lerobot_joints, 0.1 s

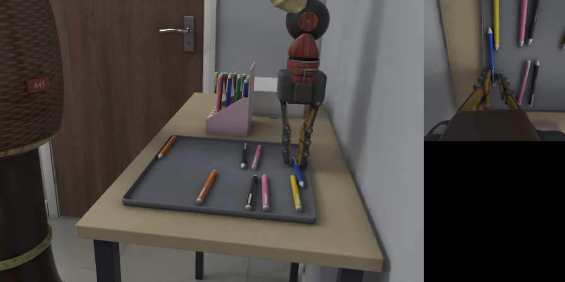R joints -13 65 20 55 0 40 85, 747 159 29, 0 -1 -100, -95 -31 0, 18. Torso joints 421. Base. Camera 893 -656 347, -36 87 -34, 92 39 2
{"j1.pos": -12.6, "j2.pos": 65.3, "j3.pos": 19.9, "j4.pos": 54.9, "j5.pos": -0.4, "j6.pos": 39.5, "j7.pos": 84.7, "grip.pos": 13, "t1.pos": 420.5, "forward.pos": 0.0, "left.pos": 0.0, "turn_left.pos": 0.0}

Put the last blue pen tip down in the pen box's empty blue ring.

{"j1.pos": -12.6, "j2.pos": 65.6, "j3.pos": 19.8, "j4.pos": 54.6, "j5.pos": -0.4, "j6.pos": 39.7, "j7.pos": 84.7, "grip.pos": 13, "t1.pos": 420.5, "forward.pos": -0.3, "left.pos": 0.1, "turn_left.pos": 0.0}
